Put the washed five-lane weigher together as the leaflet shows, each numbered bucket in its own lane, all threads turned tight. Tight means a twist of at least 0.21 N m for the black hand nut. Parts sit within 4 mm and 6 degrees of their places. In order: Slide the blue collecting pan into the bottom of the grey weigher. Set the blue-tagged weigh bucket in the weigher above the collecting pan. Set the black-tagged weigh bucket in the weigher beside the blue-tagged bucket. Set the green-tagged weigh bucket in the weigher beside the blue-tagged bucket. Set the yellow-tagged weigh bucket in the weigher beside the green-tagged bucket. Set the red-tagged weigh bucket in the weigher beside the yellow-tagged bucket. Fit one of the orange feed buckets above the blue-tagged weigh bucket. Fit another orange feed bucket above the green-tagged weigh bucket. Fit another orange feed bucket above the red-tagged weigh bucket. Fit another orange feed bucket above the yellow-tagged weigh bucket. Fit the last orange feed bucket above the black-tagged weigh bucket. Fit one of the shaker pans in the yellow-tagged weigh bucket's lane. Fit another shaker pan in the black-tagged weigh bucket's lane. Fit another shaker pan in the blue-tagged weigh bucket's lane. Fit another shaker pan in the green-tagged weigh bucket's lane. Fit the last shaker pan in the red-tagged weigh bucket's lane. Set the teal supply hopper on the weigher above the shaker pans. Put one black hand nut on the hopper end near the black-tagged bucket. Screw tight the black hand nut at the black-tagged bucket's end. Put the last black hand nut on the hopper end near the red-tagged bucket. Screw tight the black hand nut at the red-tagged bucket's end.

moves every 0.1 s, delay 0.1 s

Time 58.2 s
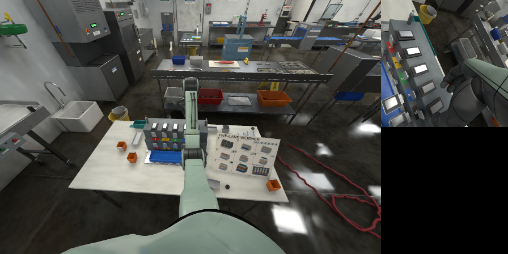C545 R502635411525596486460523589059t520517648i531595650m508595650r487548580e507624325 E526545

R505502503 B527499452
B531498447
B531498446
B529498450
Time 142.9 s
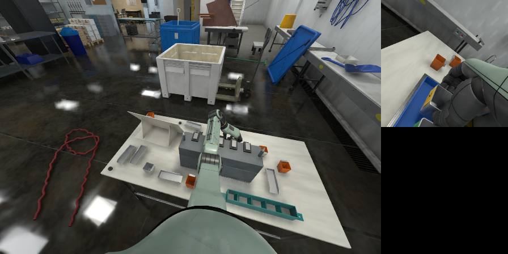C545 R579683400509600499596491473053t519519649i531591650m508592650r487552568e525629321 E515545

Rt500496500i500504500m500504500
Rt500495500i500504500m500504500
Rt500495500
Rt500495500i500501500
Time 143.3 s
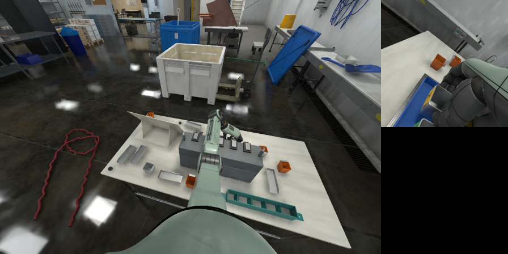C545 R579683400509600499596491473058t520518649i531595650m508595650r487552568e525629321 E515545

Rt500495500
hold
Rt500495500
hold
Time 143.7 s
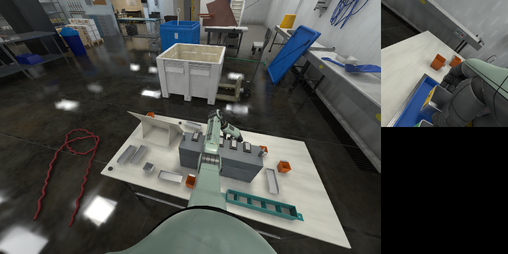C545 R579683400509600499596491473060t520516649i531595650m508596650r487552568e525628321 E515545

hold
R499493500t499495500
R498484501i500501500m500501500r500499502
R494477505500497499500r500498506
R488472510501493499500t500496500i500503500m500502500r500497508
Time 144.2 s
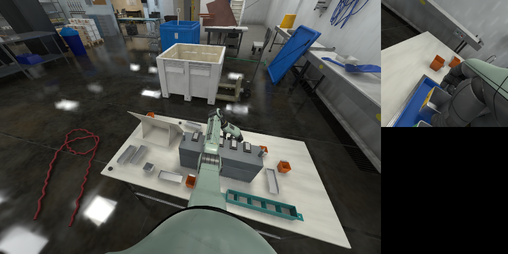C545 R578680400509600499596491473064t519513649i531595650m508596650r487551568e525628321 E515545

R475469517502489499500i500506500m500505500r500498508
R464467523502486498500t501496500i500508500m500508500r500499506
R457466523502484497500
R452467521502484497500r500500502
